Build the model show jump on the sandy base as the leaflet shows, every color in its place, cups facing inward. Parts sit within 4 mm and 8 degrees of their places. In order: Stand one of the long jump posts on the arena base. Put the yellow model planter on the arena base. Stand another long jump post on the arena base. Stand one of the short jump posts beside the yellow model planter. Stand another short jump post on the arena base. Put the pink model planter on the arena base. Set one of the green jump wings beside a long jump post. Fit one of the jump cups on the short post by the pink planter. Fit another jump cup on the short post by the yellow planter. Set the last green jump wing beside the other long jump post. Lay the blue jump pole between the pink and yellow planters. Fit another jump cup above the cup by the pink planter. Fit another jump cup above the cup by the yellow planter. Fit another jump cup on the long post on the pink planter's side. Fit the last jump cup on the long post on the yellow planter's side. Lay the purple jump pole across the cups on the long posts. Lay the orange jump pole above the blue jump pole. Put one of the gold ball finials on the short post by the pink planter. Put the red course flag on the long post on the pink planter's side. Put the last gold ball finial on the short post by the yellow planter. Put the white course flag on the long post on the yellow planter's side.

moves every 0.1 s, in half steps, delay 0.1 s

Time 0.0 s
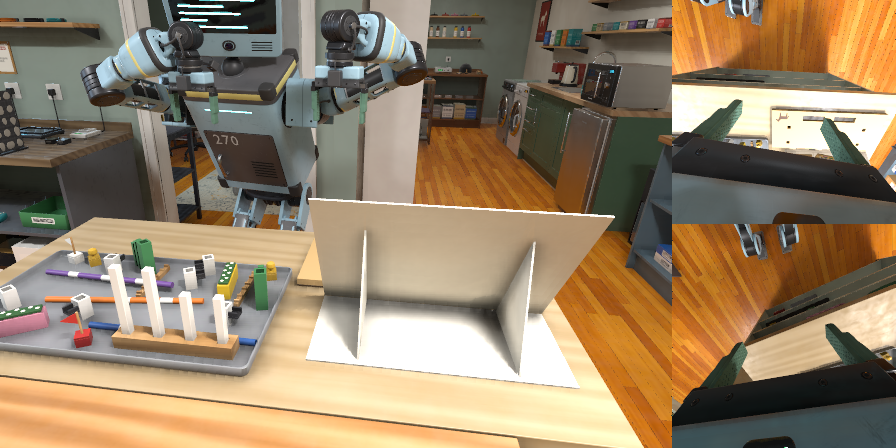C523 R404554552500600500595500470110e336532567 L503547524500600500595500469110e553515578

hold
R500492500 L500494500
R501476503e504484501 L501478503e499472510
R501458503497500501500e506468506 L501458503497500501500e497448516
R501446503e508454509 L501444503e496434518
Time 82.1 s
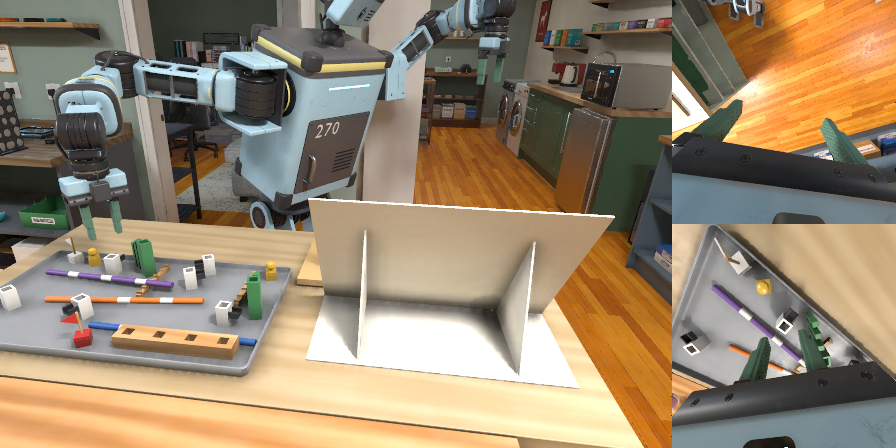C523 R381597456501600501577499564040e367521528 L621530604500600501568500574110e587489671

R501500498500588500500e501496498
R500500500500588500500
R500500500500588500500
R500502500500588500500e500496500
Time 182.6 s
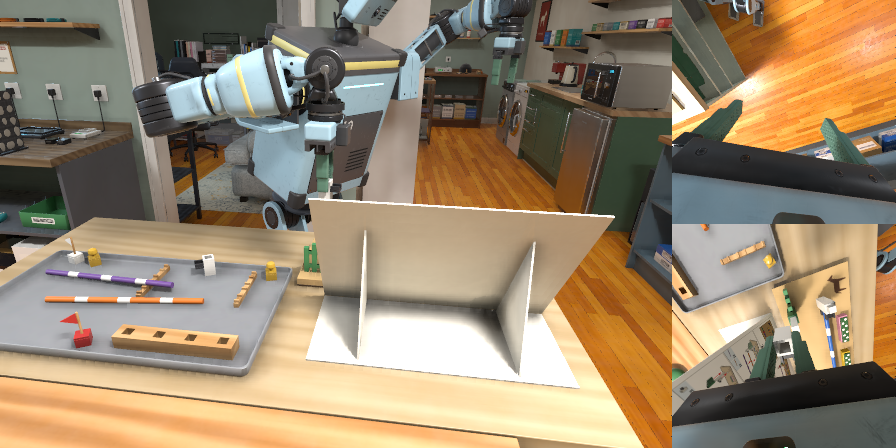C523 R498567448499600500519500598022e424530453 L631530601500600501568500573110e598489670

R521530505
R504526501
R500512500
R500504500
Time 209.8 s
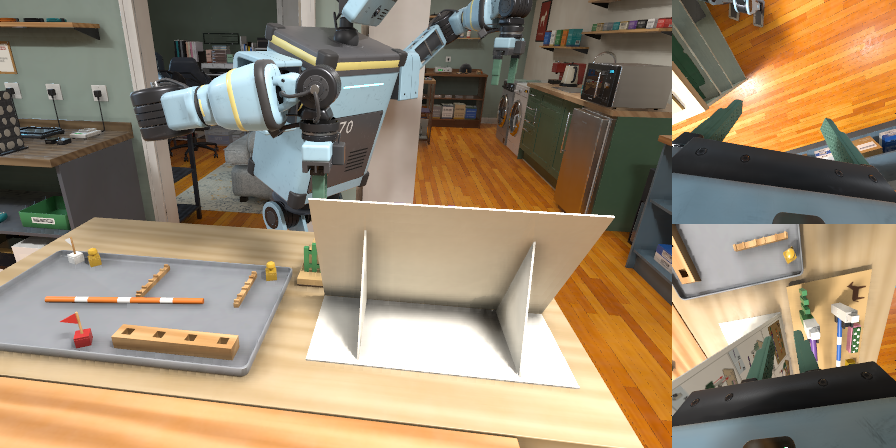C523 R494574439500600500509500600028e420533455 L631530601500600500568500573110e598489670

R377538484502496501500
R379542484500496500500
R379544484e430482576
R381544485500496500500e439486574
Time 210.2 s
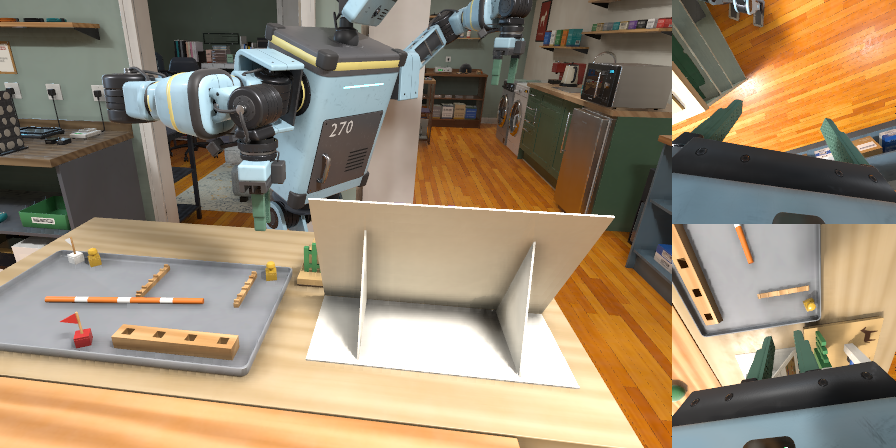C523 R464583435500600501505499600028e399528471 L631530601500600500568500573110e598489670

R379544484500496500500e448488571
R379542484
R379544484499498502500
R379542484499496502500
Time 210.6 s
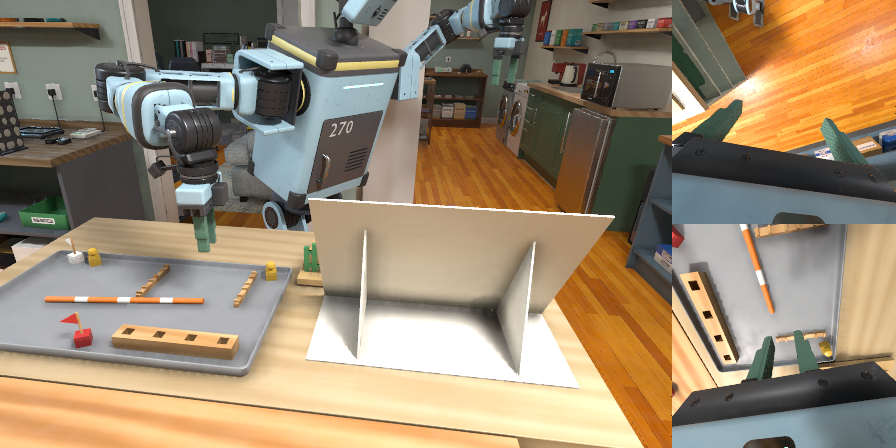C523 R438592432500600501503499600028e388525486 L631530601500600500568500573110e598489670

R378544486500496500500
R378544486e485502533
R382542486500498500500e488510523
R399540487
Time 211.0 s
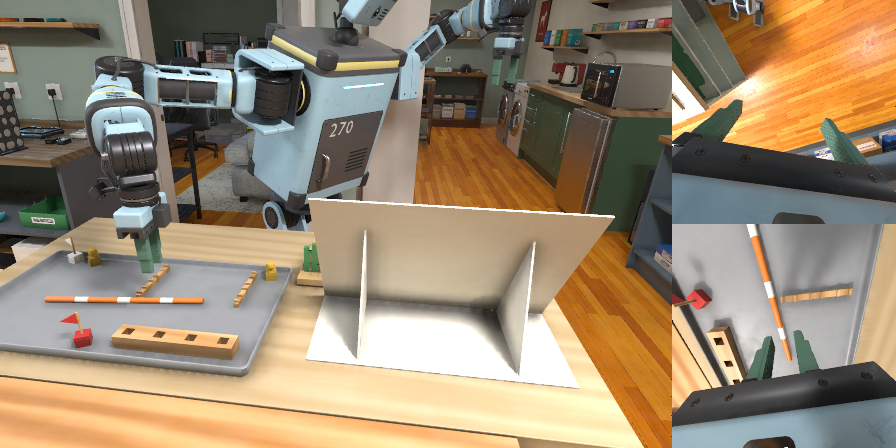C523 R416601429500600501501499600028e383523495 L631530601500600500568500573110e598489670

R421538490497498501500
R451540494
R480538497
R496526499
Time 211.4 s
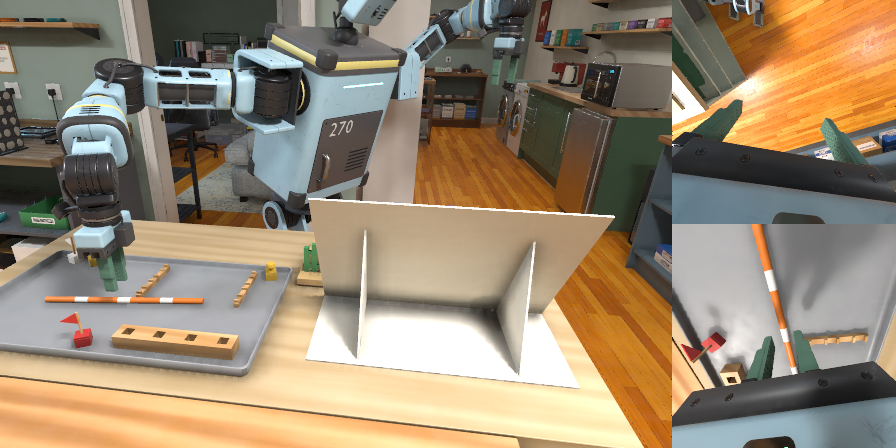C523 R398610426500600500500500600028e382525496 L631530601500600501568500573110e598489670

R501512498
hold
hold
hold
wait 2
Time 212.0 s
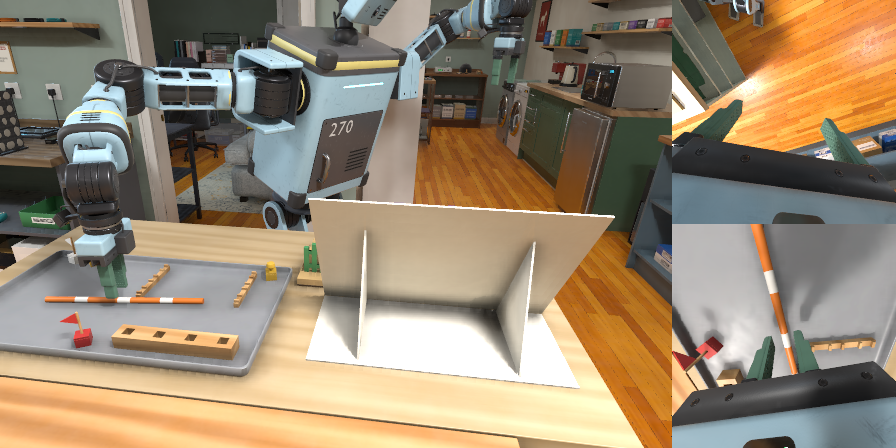C523 R398613426500600500500500600028e383526495 L631530601500600501568500573110e598489670

R499512502502500501500
R499524502
R500528500
R500524500
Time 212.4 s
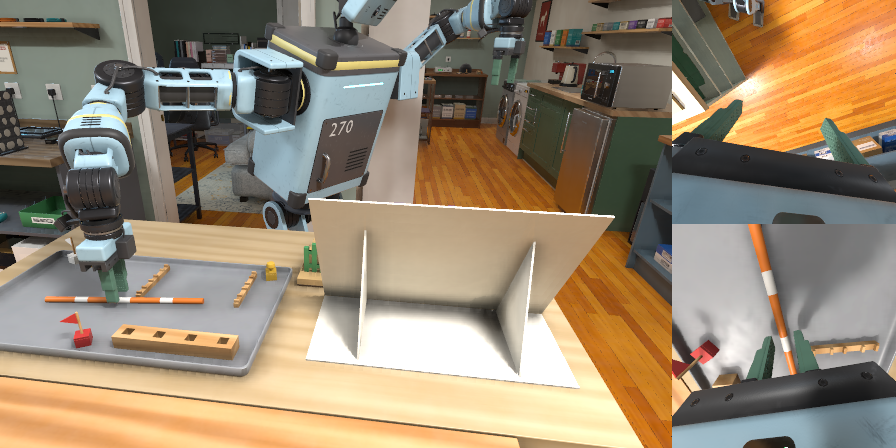C523 R398616426500600501500499600028e383526494 L631530601500600501568500573110e598489670

R502514501
R500506500
hold
hold
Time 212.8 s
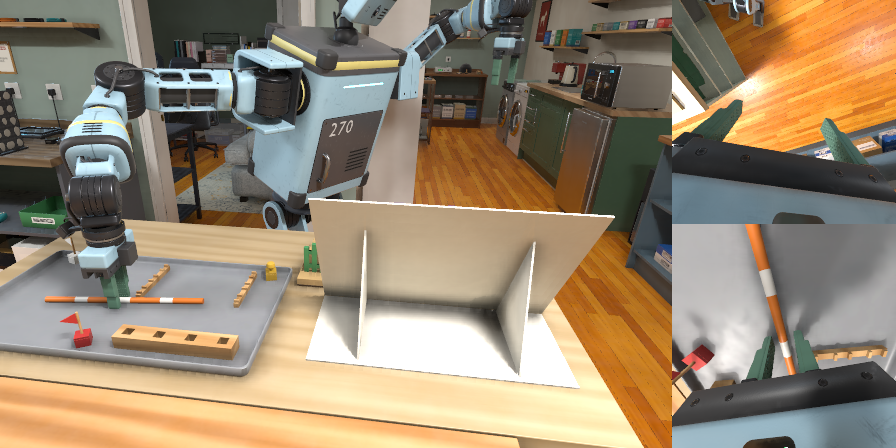C523 R398619426500600501500499600028e384527492 L631530601500600501568500573110e598489670

R500500500501500498472
hold
R500500500500500500500
hold
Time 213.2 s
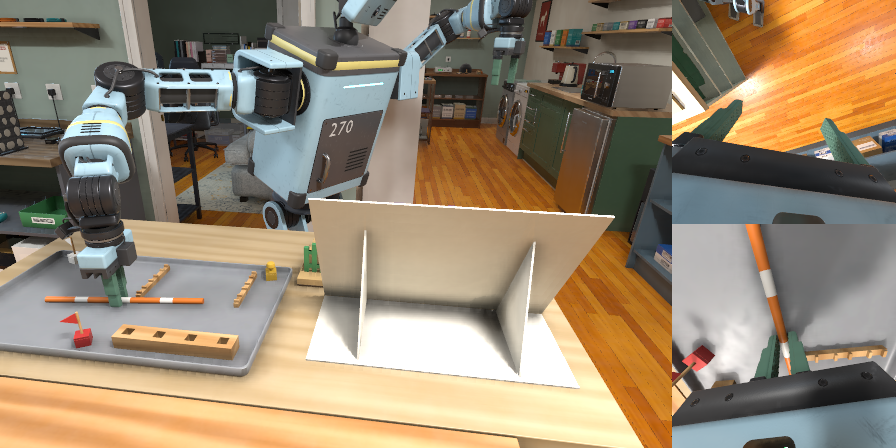C523 R398619426501600501500499600012e384527492 L631530601500600501568500573110e598489670

hold
hold
R500482500
R504462501
R518450502
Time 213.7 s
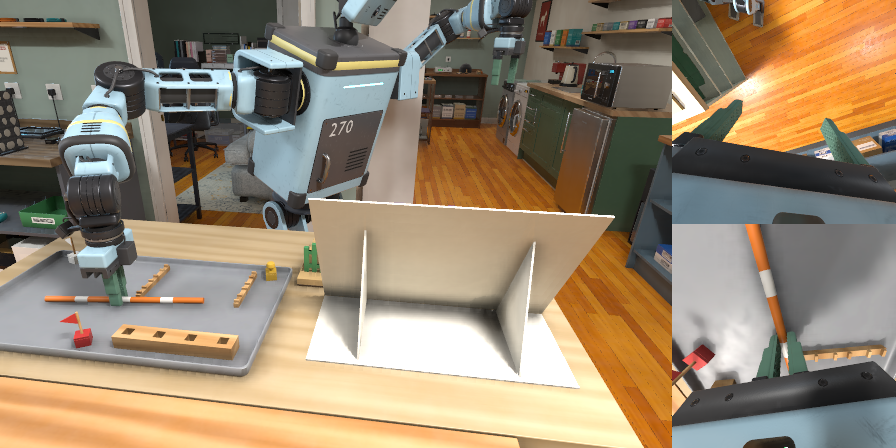C523 R398618426500600501500499600011e384527493 L631530601500600501568500573110e598489670

R538446500e496494511
R570442500500502500500
R598440504
R614440507501502498500
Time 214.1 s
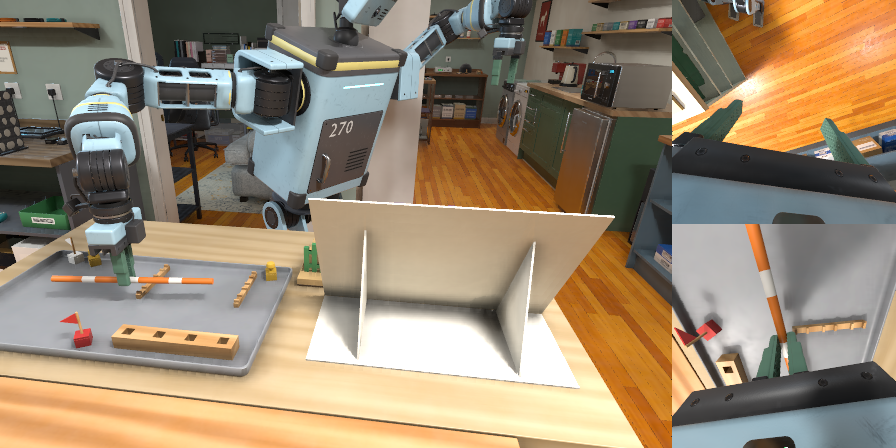C523 R406606427500600501501499600011e383524495 L631530601500600501568500573110e598489669

R621440509
R623440512501502498500e516508465
R622442514501504498500e520516458
R621444516
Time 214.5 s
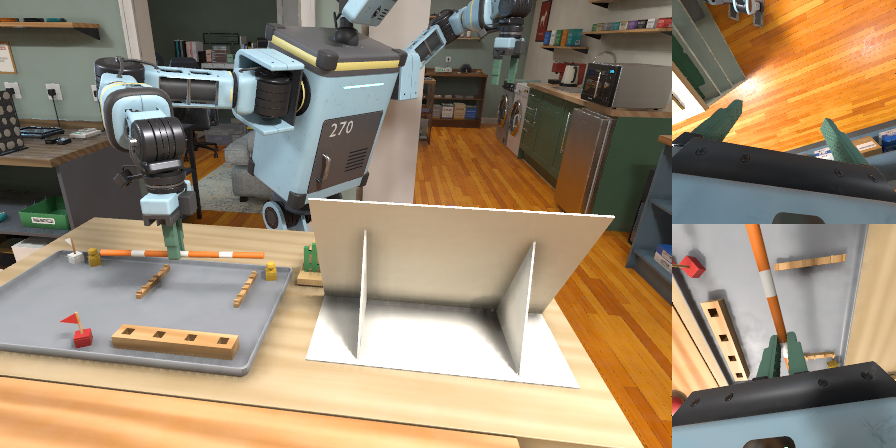C523 R431593429501600501502499600011e386524490 L631530601500600501568500573110e598489669

R622448520501502498500
R627454524501504498500
R628462528501504498500
R626466532501504498500
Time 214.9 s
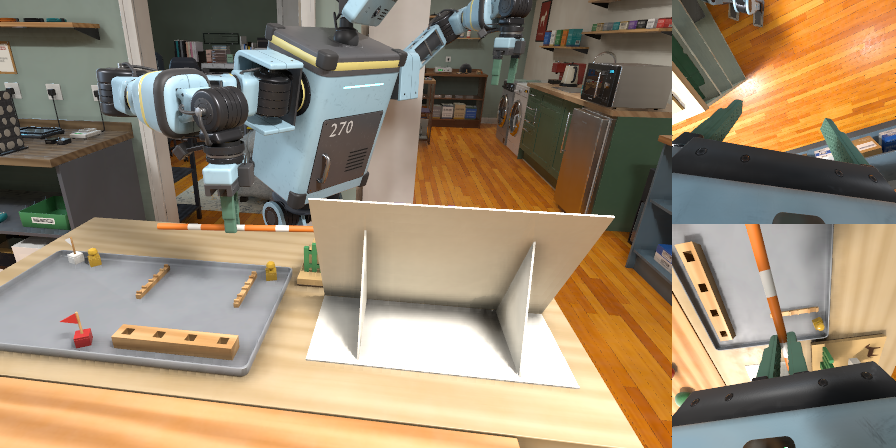C523 R454582433501600500504500600011e393527477 L631530601500600501568500573110e598489669

R628466535501504498500
R627472537501504498500
R628478541501504498500
R628486545501504498500e604514436
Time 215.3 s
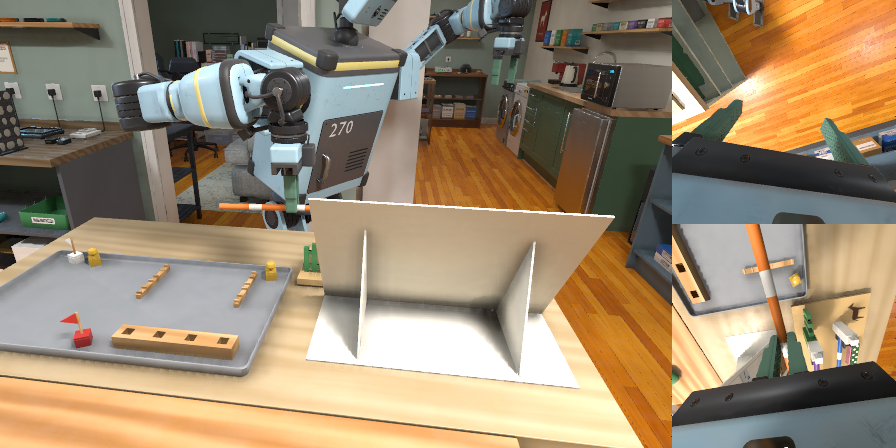C523 R485574441502600500507499600011e410531461 L631530601500600501568500573110e598489669

R628494547501504498500
R626498551
R623504554501502498500
R620518557499502497500
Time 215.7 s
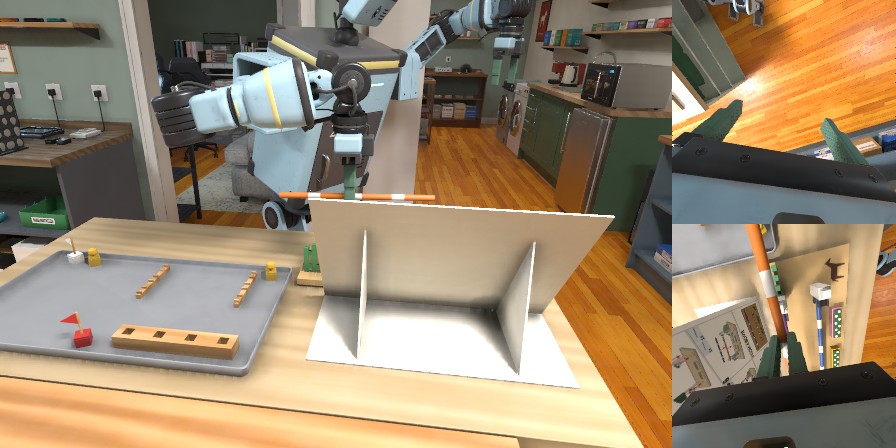C523 R512573451502600500510499599011e435534449 L631530601500600501568500573110e598489669

R614534557499502497500
R597544552501502498500e599518495
R576548543501502498500
R547548524
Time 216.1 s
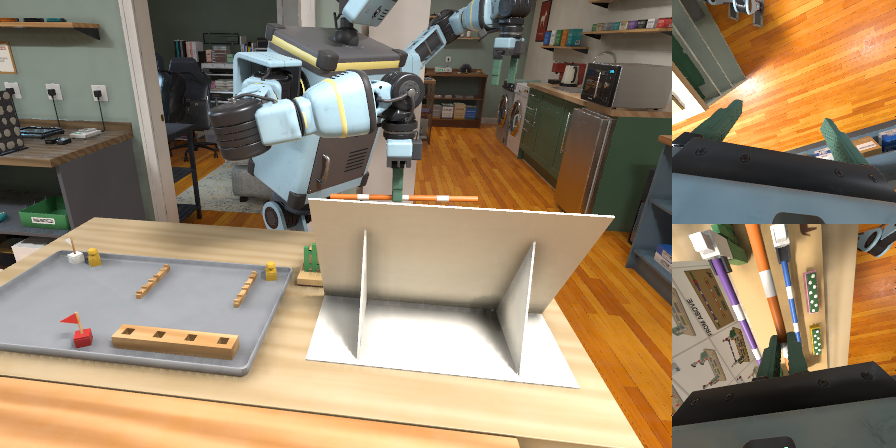C523 R536579464503600500512500599011e460538446 L631530601500600501568500573110e598489669

R520544511
R506528502
R500514500
hold
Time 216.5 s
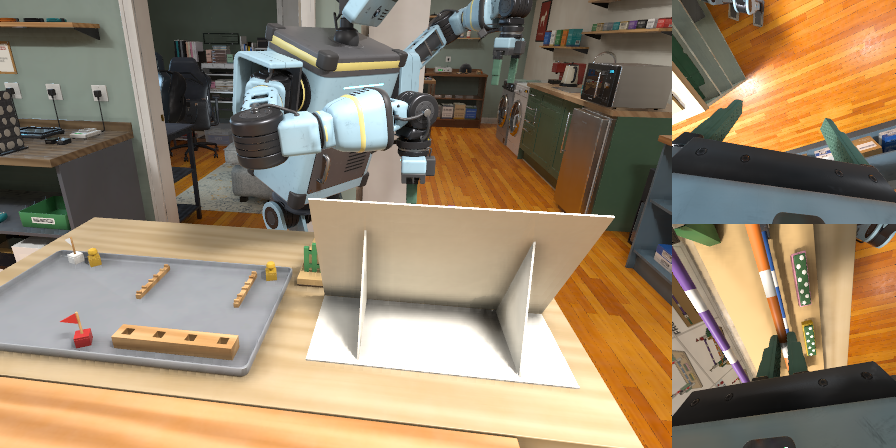C523 R542587467504600500512499599011e466542446 L631530601500600501568500573110e598489669

hold
hold
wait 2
R500506500
R500512500
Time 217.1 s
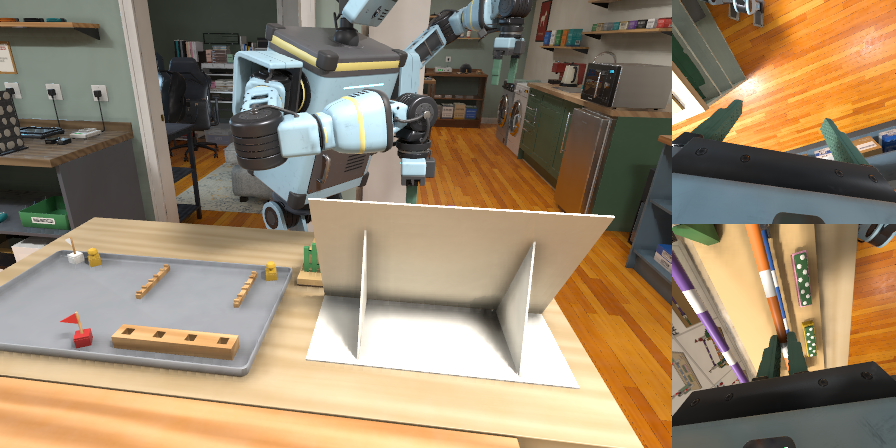C523 R542588467504600500512499599011e466542446 L631530601500600501568500573110e598489669

R500520500
R500524500
R500524500
R500518500
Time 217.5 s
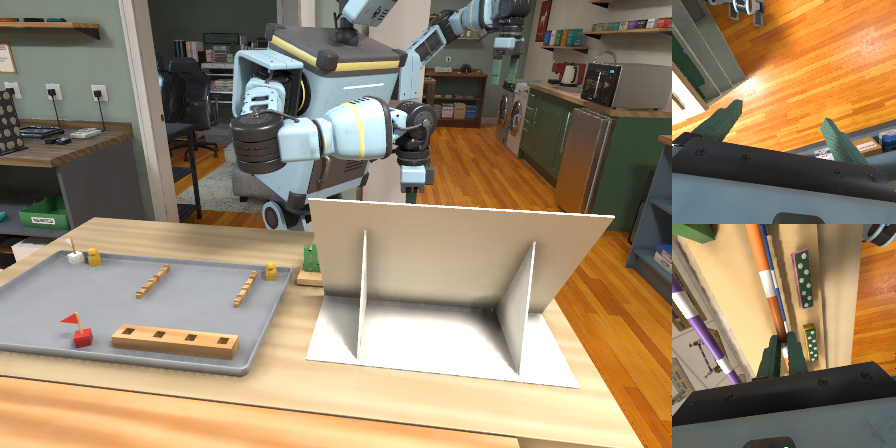C523 R542592467504600500512499599011e466544446 L631530601500600501568500573110e598489669

R500512500
R497510501
R496508501
R494508500
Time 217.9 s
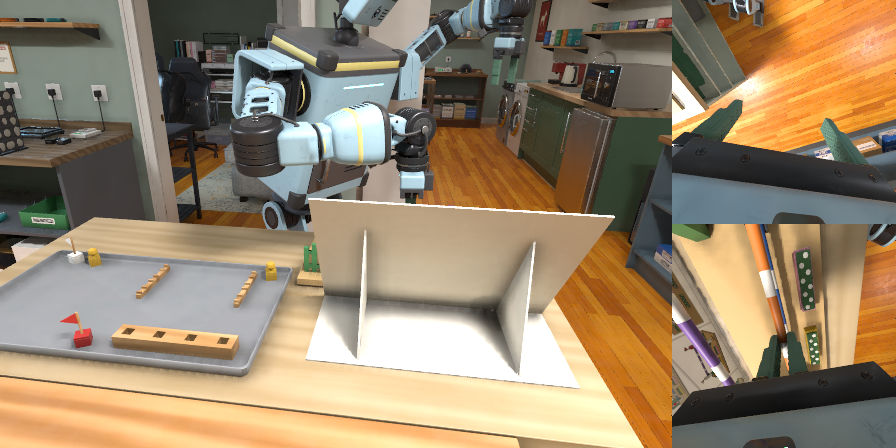C523 R542595467504600500512499599011e465546447 L631530601500600501568500573110e598489669

R496510501
R498512499499500502500
R502512501501500504500
R504512501500500506500
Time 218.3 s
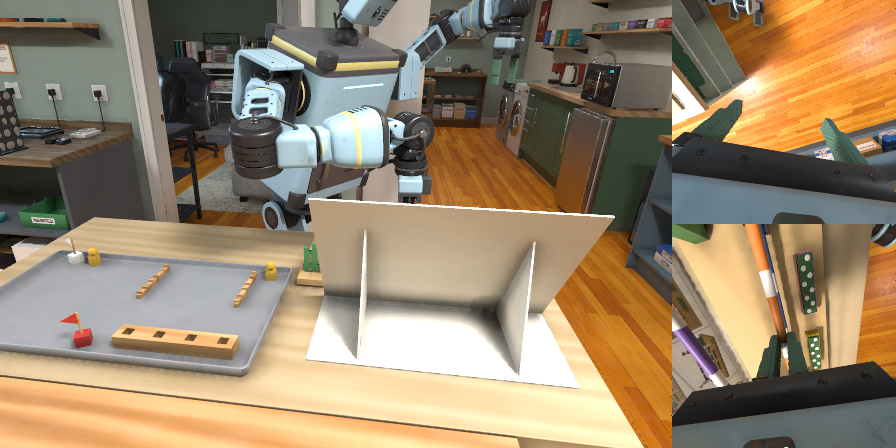C523 R541597467503600500512500599011e465546447 L631530601500600501568500573110e598489669

R502508501501500504500
R501504498
R501502498
R500502500499500502500
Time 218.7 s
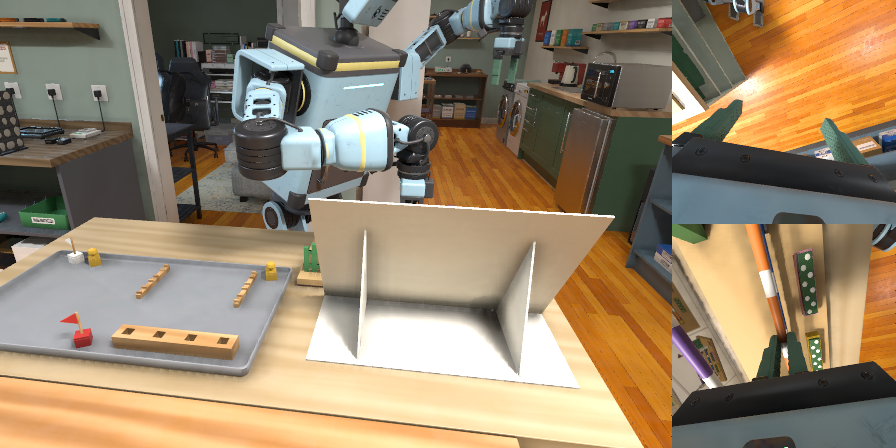C523 R542599467500600501512499599011e467547447 L631530601500600501568500573110e598489669

hold
hold
R500500500500500500517
hold
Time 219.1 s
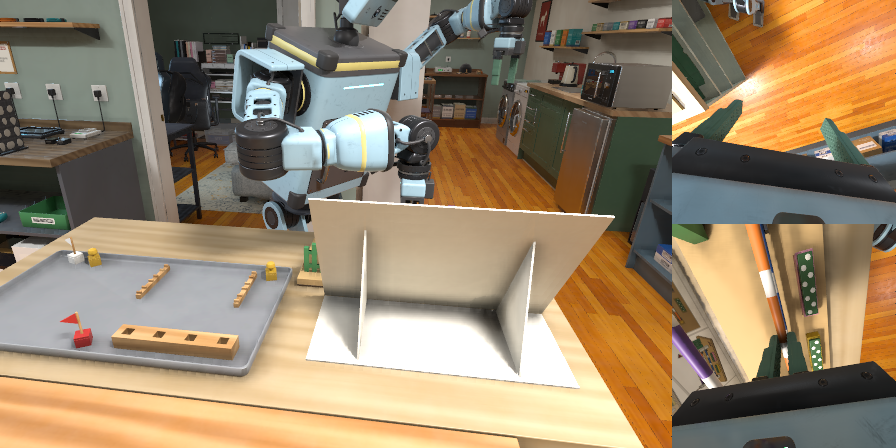C523 R542599467500600500512500599011e467547447 L631530601500600501568500573110e598489669

hold
hold
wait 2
R500482500
R498464499
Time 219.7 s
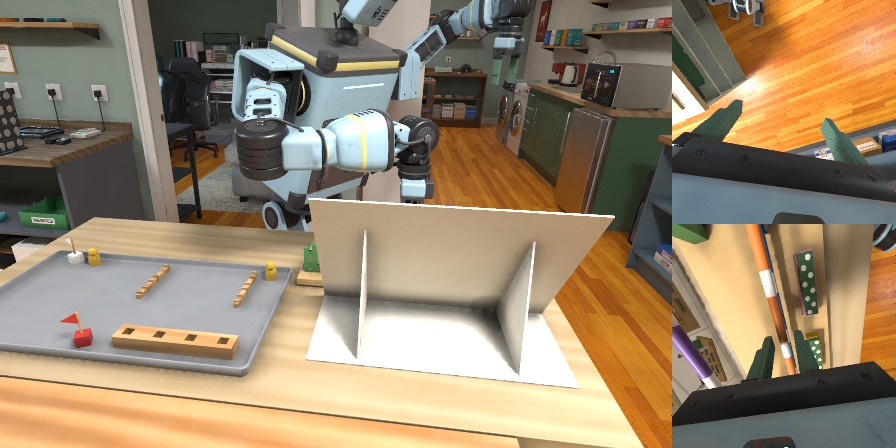C523 R542599467500600500512500599028e467547447 L631530601500600501568500573110e598489669

R488450498500504500500
R472446495500510500507e475470494
R449436489500518500500e449464493
R429432485502528501500
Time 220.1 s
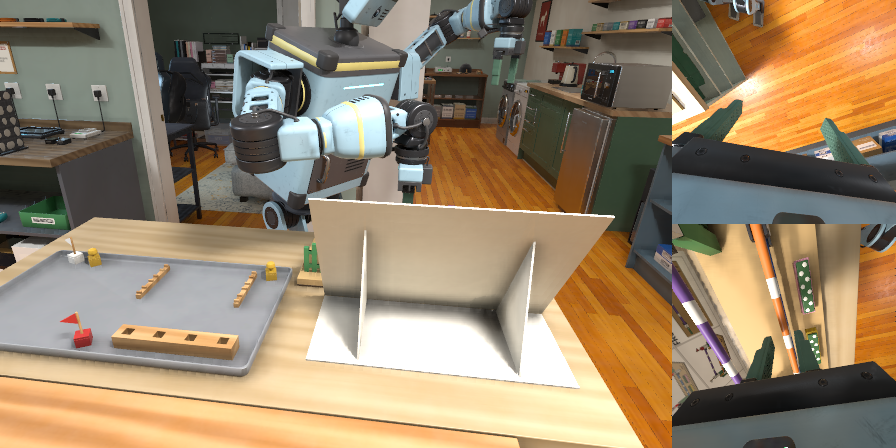C523 R539589467500600500516500599035e465543446 L631530601500600501568500573110e598489669

R415436482502538501500
R409450482500544500500
R406462479500548500500
R406476479502552501500
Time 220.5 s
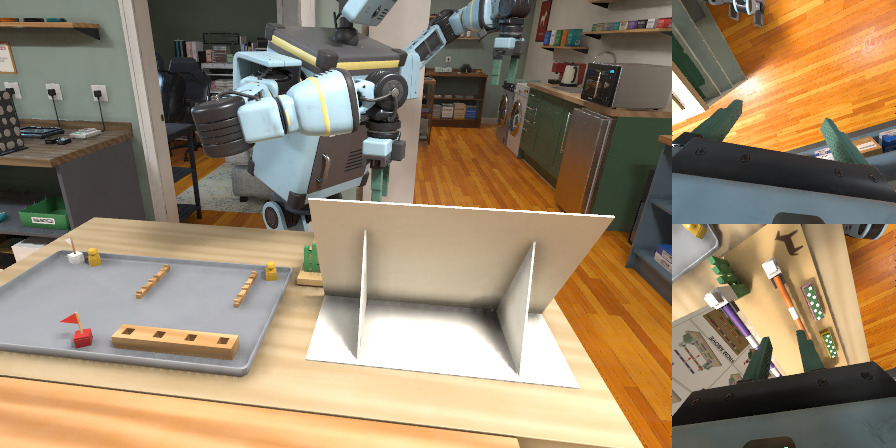C523 R524577464500600500537500593035e448536446 L631530601500600501568500573110e598489670

R405490481502556501500
R405498481500556500500
R406502479500556500500
R406506479502554501500
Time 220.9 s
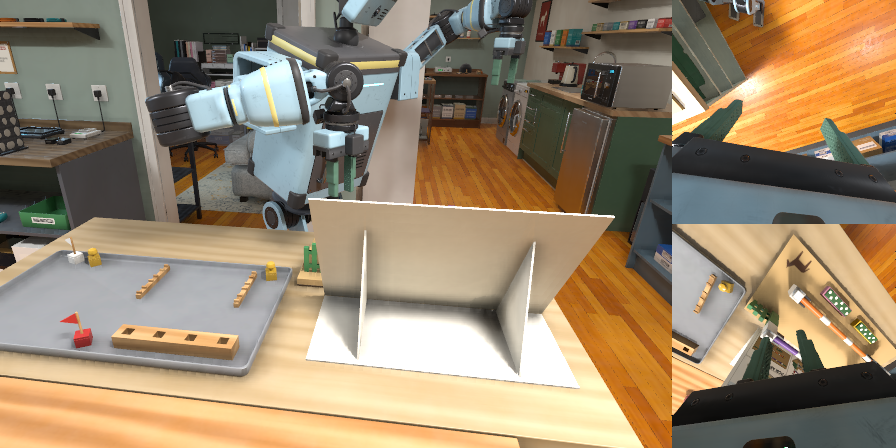C523 R501573458501600500573499568035e426533452 L631530601500600500568500573110e598489670

R412528481501548503500
R419552483499542502500
R427578484500534500500
R434594484500528500500
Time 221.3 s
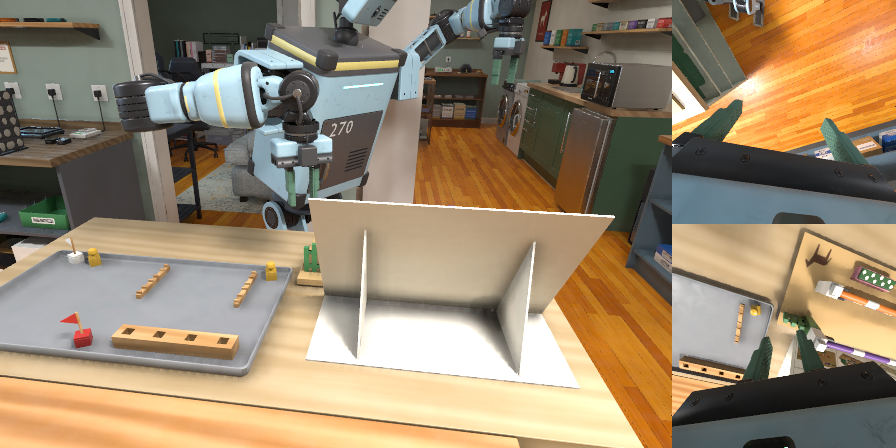C523 R483579454500600501593499537035e406530464 L631530601500600500568500573110e598489670

R441596486499520502500e460496537
R451586490497516501500e474498527
R471568492498510499500
R486552497
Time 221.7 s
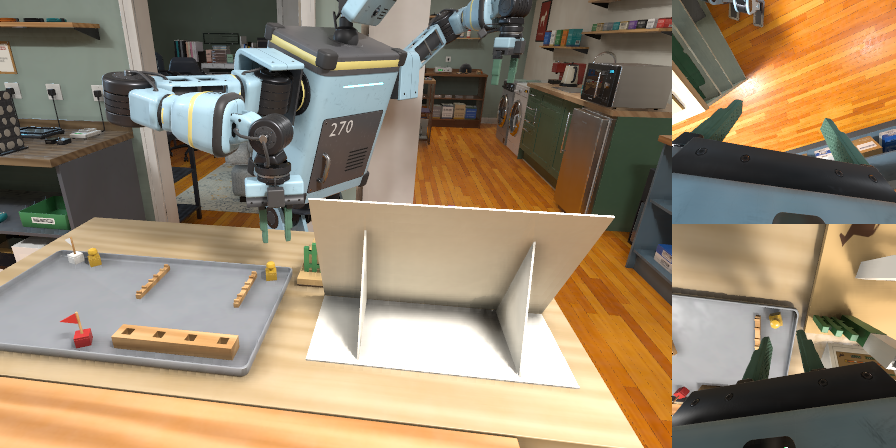C523 R470598451500600500598500521035e397528473 L631530601500600500568500573110e598489670

R498530499
R500512500
hold
R500500500
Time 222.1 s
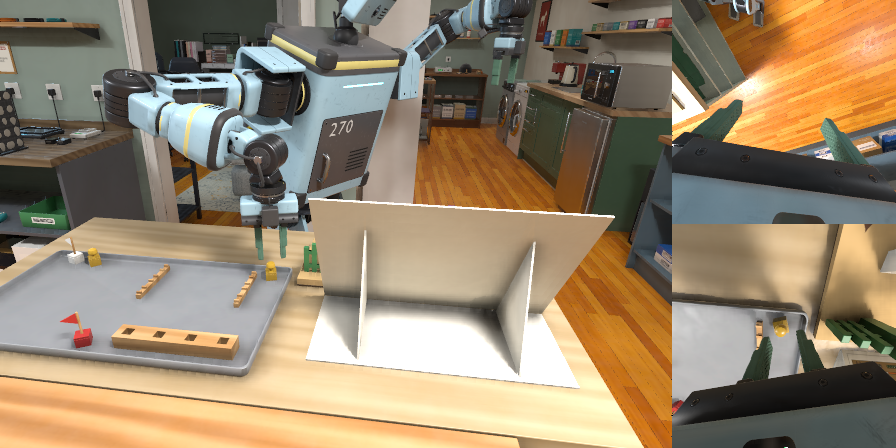C523 R468606451500600500598500519035e397528472 L631530601500600501568500573110e598489670

hold
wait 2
R497518501502502501500
R496536501502506501500
R496550501
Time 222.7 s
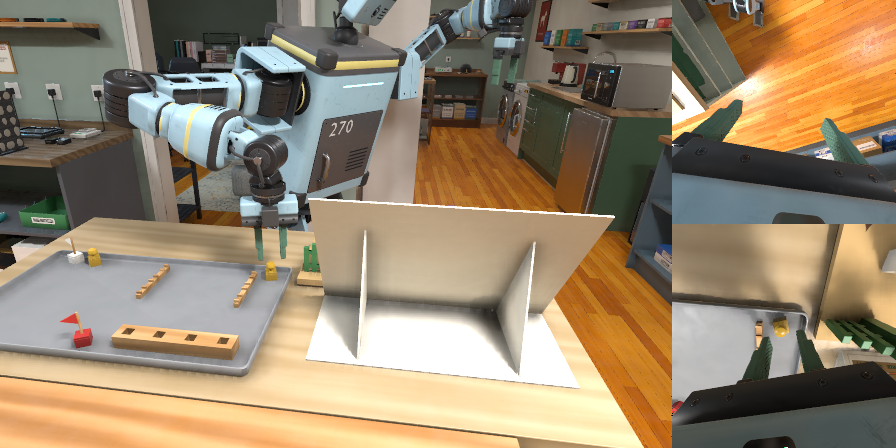C523 R468607451500600501598500518035e398529472 L631530601500600501568500573110e598489670

R498552499
R500538500
R500518500
R500504500
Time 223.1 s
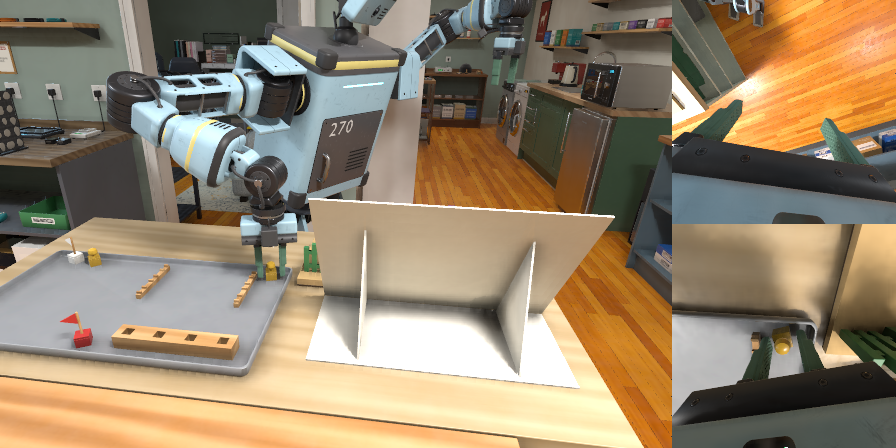C523 R468617451500600501599500516035e400530470 L631530601500600501568500573110e598489670

hold
hold
R500500500500500500465
hold
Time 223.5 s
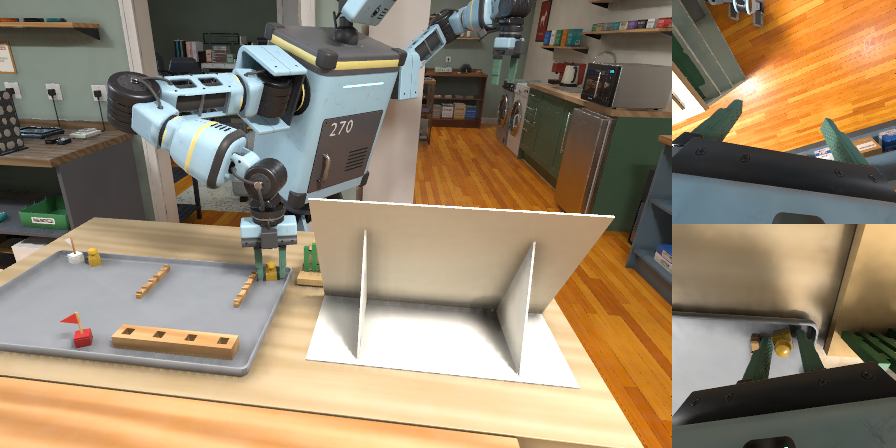C523 R468618451500600501599500516035e400530470 L631530601500600501568500573110e598489670

hold
hold
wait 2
R500484500
R502462501
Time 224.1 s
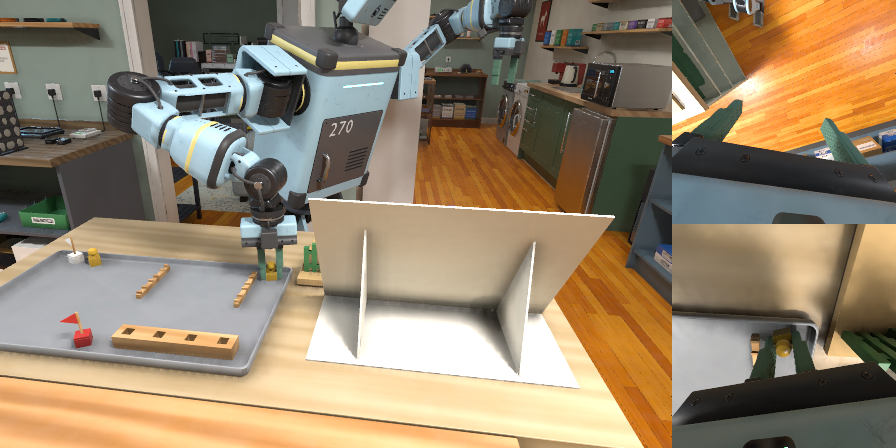C523 R468618451500600501599500516022e400530470 L631530601500600501568500573110e598489670

R511434506500494500500
R521414511502488501500
R534402518502476501500
R547404522500466500500
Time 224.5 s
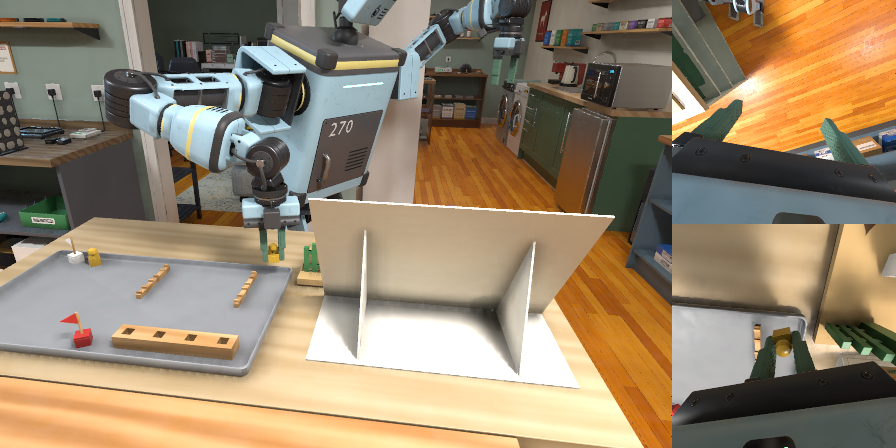C523 R470605452500600501598500521022e398528471 L631530601500600501568500573110e598489670

R556418527500452500500
R560434529502444501500
R562442529502438501500
R562446529500436500500
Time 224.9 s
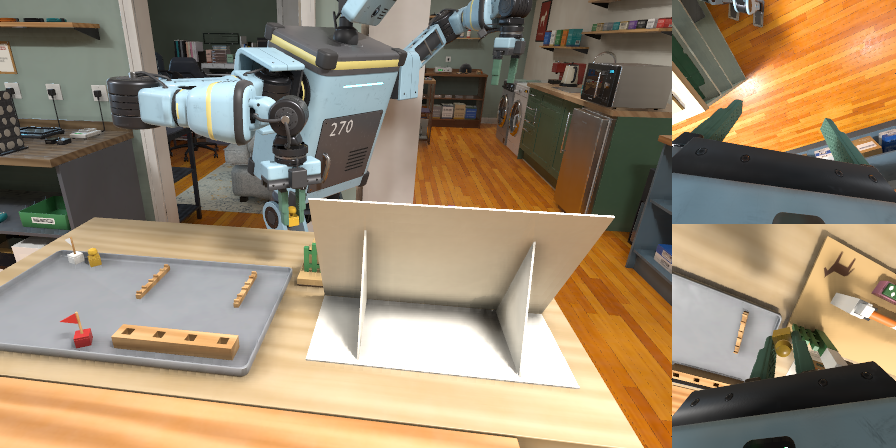C523 R481587458500600501586500551022e404530466 L631530601500600501568500573110e598489670

R561450531500436500500
R561458531500434500500
R566482531500434500500e578508457
R568506531500438500500
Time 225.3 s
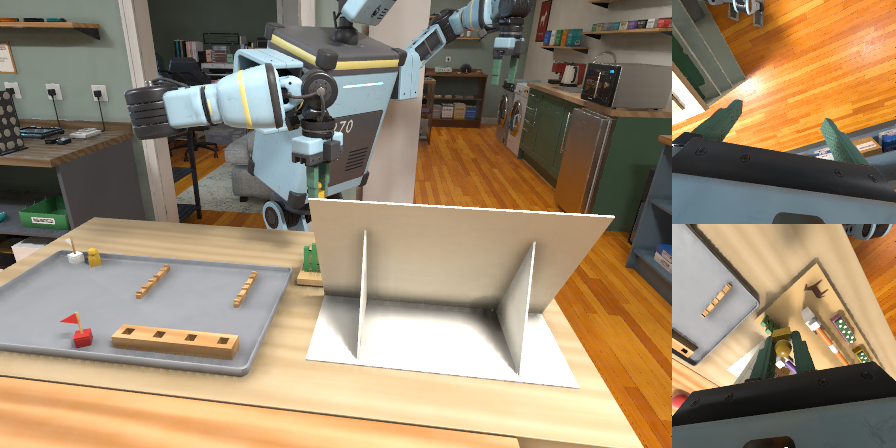C523 R494576464500600501552500586022e418533456 L631530601500600501568500573110e598489670

R562524529501450498500
R550534526501464498500
R531540515500480500500
R513538506500492500500
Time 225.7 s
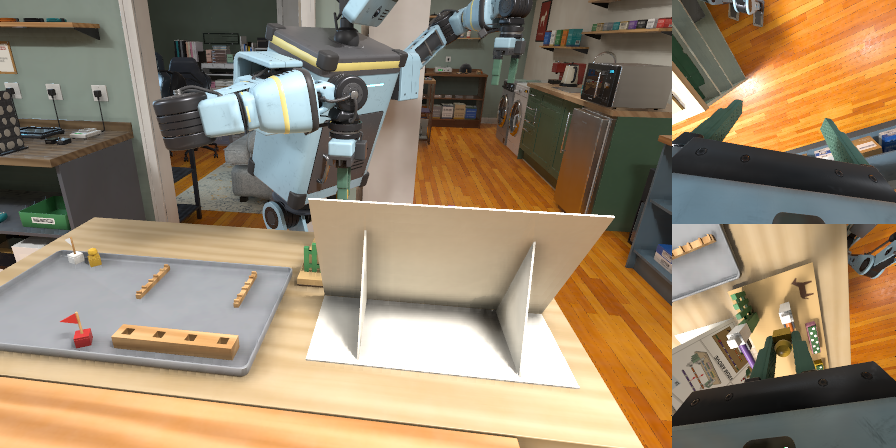C523 R505579470499600501519499598022e433536450 L631530601500600501568500573110e598489669

R504526501
R500514500
hold
hold
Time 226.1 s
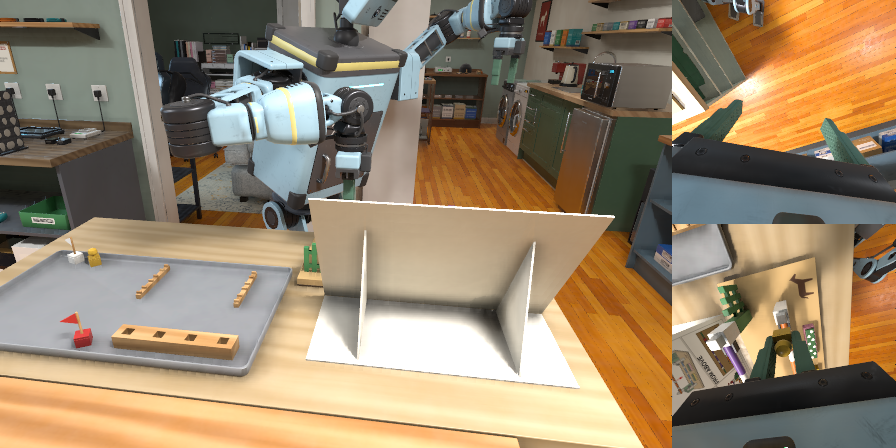C523 R508586471499600501512499599022e435538449 L631530601500600501568500573110e598489669

hold
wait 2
R493502502498498499500
R486504504
R482508504
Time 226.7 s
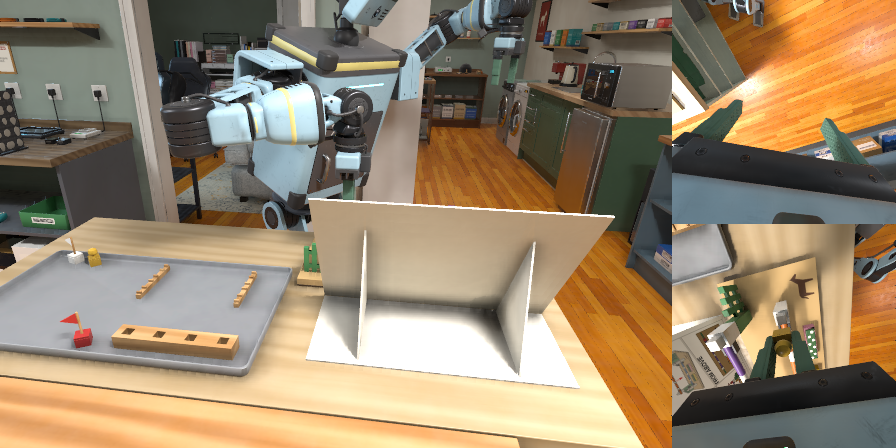C523 R508586471500600500512500599022e434538449 L631530601500600501568500573110e598489669

R482512502
R487516502
R493516502
R497518501
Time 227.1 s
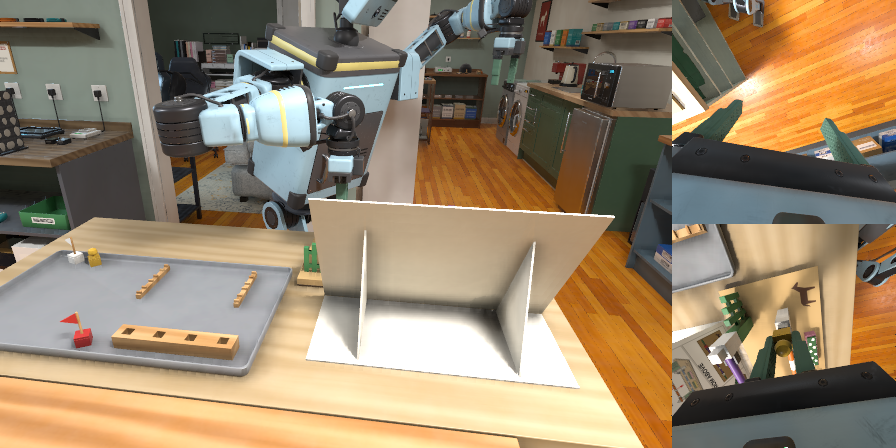C523 R504589472500600500512500599022e430538451 L631530601500600501568500573110e598489669

R500520500
R500518500
R500516500
R500510500
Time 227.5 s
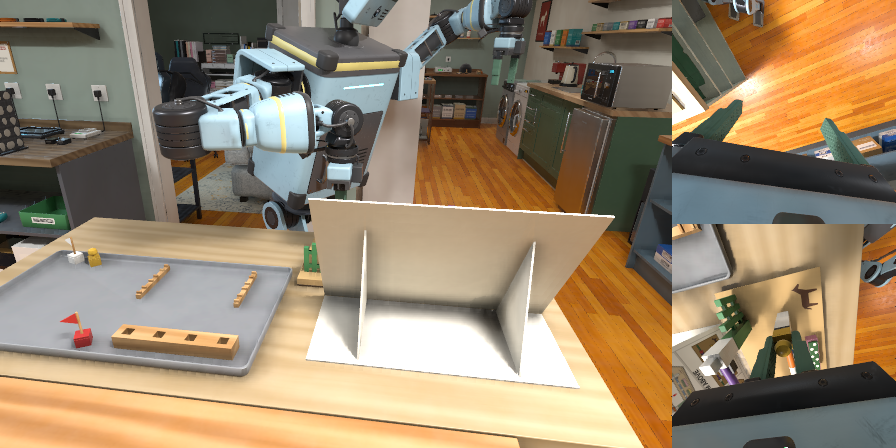C523 R504592472500600500512500599022e430540451 L631530601500600501568500573110e598489669

R500506500
hold
hold
R501500498500500500517
